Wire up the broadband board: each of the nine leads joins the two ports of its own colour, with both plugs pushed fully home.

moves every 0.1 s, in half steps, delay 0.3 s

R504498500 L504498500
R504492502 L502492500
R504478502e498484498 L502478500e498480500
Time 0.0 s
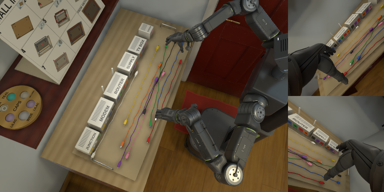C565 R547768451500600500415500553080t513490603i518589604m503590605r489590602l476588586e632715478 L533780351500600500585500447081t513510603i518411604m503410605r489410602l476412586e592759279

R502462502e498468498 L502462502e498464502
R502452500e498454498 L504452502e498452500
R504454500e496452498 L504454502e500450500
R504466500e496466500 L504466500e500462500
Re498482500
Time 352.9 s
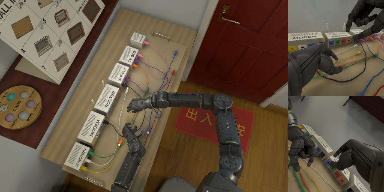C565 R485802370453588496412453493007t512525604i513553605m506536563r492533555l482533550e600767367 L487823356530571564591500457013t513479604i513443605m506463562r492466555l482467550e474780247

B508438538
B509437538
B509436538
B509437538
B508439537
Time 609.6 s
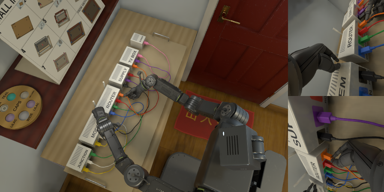C565 R476832405412504453497599514000t514534604i515548606m506538553r491536547l482535543e575803376 L439818370468593519520526406000t512467603i513450605m505463562r492467556l482467550e493766278

Lt510525503
Lt510526504
hold
Lt509527504
hold
hold
Lt509528503
hold
hold
hold
Lt509528504
hold
hold
Lt509527504
hold
hold
hold
Lt509528503
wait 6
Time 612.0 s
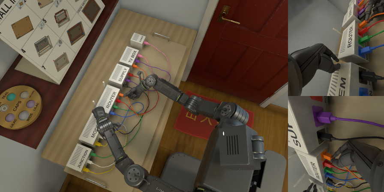C565 R476832405412504453497599514000t514534604i515548606m506538553r491536547l482535543e575803376 L439818370468593519520526406000t511468603i513450605m505463562r492467556l482467550e493766278

hold
hold
Lt510527504
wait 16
Lt510528503
hold
hold
hold
hold
hold
hold
Lt510527504
hold
Lt510526504
hold
hold
hold
hold
Lt510527503
hold
hold
hold
hold
Lt510526504
hold
hold
Lt510525504
hold
hold
hold
Lt510524504
hold
hold
Lt510523504
hold
hold
hold
Lt510522505
hold
hold
hold
hold
Lt510524503
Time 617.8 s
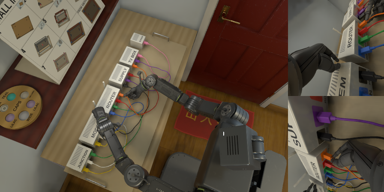C565 R476832405412504453497599514000t514534604i515548606m506538553r491536547l482535543e575803376 L439818370468593519520526406000t511467603i513450605m505463562r492467556l482467550e493766278

Lt510525503
hold
Lt510526504
Lt510527504
hold
hold
Lt510528503
hold
hold
Lt509529503
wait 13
Lt510528503
hold
hold
hold
Lt510527504
hold
hold
Lt510526503
hold
Lt510527503
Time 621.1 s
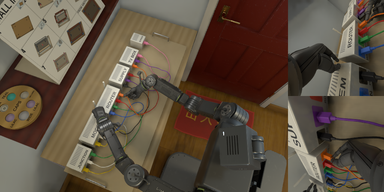C565 R476832405412504453497599514000t514534604i515548606m506538553r491536547l482535543e575803376 L439818370468593519520526406000t511468602i513450605m505463562r492467556l482467550e493766278

hold
hold
Lt510526504
hold
hold
Lt510525504
hold
hold
hold
Lt510524504
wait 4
Lt510523504
hold
hold
hold
Lt510522505
hold
hold
Lt510523504
Lt510524503
hold
Lt510525503
Lt509526504
Lt509526504
Lt509527504
hold
hold
Lt509527503
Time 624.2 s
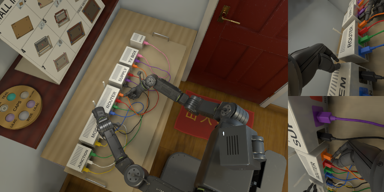C565 R476832405412504453497599514000t514534604i515548606m506538553r491536547l482535543e575803376 L439818370468593519520526406000t511468603i513450605m505463562r492467556l482467550e493766278

hold
Lt509528503
hold
hold
Lt509527504
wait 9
Lt510526504
hold
hold
hold
hold
Lt509527503
hold
hold
hold
hold
hold
hold
hold
Lt510526504
hold
Lt510525504
hold
hold
hold
Lt510524504
hold
hold
hold
Lt510523504
hold
hold
hold
Lt510522505
hold
hold
Lt510523504
hold
Lt510524503
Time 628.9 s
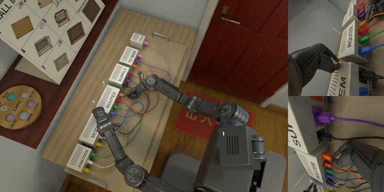C565 R476832405412504453497599514000t514534604i515548606m506538553r491536547l482535543e575803376 L439818370468593519520526406000t511467603i513450605m505463562r492467556l482467550e493766278

Lt510525503
hold
Lt509526504
Lt509526504
hold
hold
hold
hold
hold
hold
hold
hold
hold
hold
hold
hold
hold
Lt509527504
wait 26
Lt509527504
hold
hold
hold
hold
hold
hold
Lt509527503
hold
hold
hold
Lt509527504
Lt509526504
hold
hold
Lt510525505
hold
Rt501515494 L500526494t510531503i500493500
R496502500t500506497i501489495m500499503r500500501l500500501 L500512494t510539501i499488500
R498502500t499495500i499502499m500500505r500499506l501498505 L502496494t510548498i499483500
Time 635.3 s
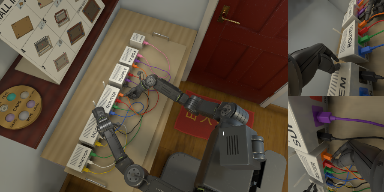C565 R476832405412504453497599514000t514534604i515548606m506538553r491536547l482535543e575803376 L439818370468593519520526406000t511468603i513450605m505463562r492467556l482467550e493766278

Rt499490500i499508499m500498507r500498507l500499504 L508474492t511555494i500482500
R506494502t499495501i498505500m500500505l500499503 L513462487500498498500t510553490i500486500e478478465
R523484511t499492500i497510500m500500504r500500504l500500501 L519456483504494498500t509538488e474478459
R537474518504498502500t499490500i498512500m500500502r500500502l500500501 L527450482510490497500t498499499e473482455
R541468518512494503500t500485500i500515500l500500501 L539454476514484497500t492478507
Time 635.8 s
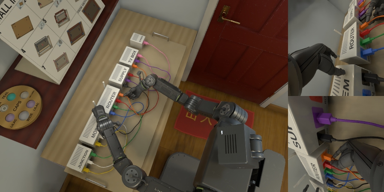C565 R475832405412504453497599513006t513526604i514552605m506537560r491534554l482533547e576804376 L440815370469593518521525405056t520514602i513428606m505463562r492467556l482467550e490764275

R533466512522488503500t500483500i500516500m500500501l500500501 L546462463516482497500t492475508
R520468507530482504500t500486500i500512500l501500501 L545470445516482497500t497482504
R514470503538478506500i500508500l501500501 L540474428514484497500
R512470499543476508500 L537478416512486497500t499496500
R512468499545476507500l500500501 L537480410508490498500t500499500
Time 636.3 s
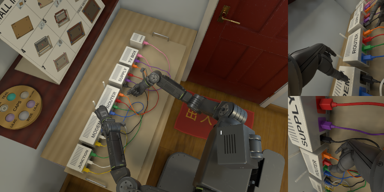C565 R482826409414507449494597523035t512507604i512573605m506537562r491534556l482533549e582804379 L447807364468592522531532410044t514501604i513425606m505463562r492467556l482467550e485764261

R512466497543476508500 L537482408506492498500
R514464495543476508500 L535484408506494498500t499500500e502506406
R516464493543474508500e523488523 L533486408504494498500t498500500e507502407
R518462493543474508500 L533488408504494498500e511500409
R521460491543474508500 L533488406504494498500e515496409
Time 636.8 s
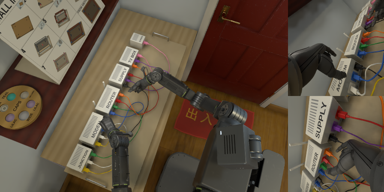C565 R484820408423521439484585550041t512503604i512576605m506537562r491534556l482533550e586803382 L454802347467591526538537415041t514497605i513425606m505463562r492467556l482467550e485768241

R527460488543476508500 L531488406504494498500
R533460484545476507500 L531488406
R537460480545476507500 L531488406502496498500
R541458480543474508500 L531488408502496498500
R545458477543474508500 L531488408502496498500
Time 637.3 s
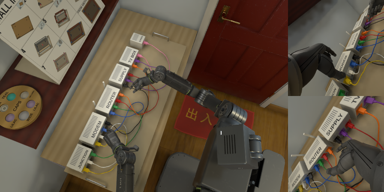C565 R489813407433537436469565569041t512503604i512576605m506537562r491534556l482533550e593801387 L460799328467590527542540419040t513497605i513425606m505463562r492467556l482467550e488768221

R551458475542474506500 L531490408502496498500
R554458471542476506500 L529490410502496500500
R560458468543474508500 L527490414502496500500
R564458468543474508500 L523492422
R568458466543474508500 L522492433502498498500
